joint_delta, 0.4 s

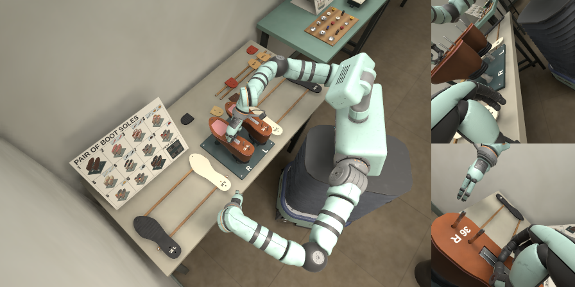R joints 110 27 -57 80 105 -84 42, 568 128 172, -3 2 -100, 51 86 0, 0, tips 15 30 91, 16 44 92, 6 37 54. L joints 45 85 -15 92 155 -106 -38, 500 377 77, 0 0 -100, 0 100 0, 63, tips 13 -1 105, 18 -77 105, 3 -77 105. Torso joints 100. Base. Camera 513 680 1158, 11 -46 -88, -98 -22 -1

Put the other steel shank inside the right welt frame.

R497500500502497503500500t501505498i500497498m500500500 L500500500500500500500501t500501500i500500500m500500500 B500500500
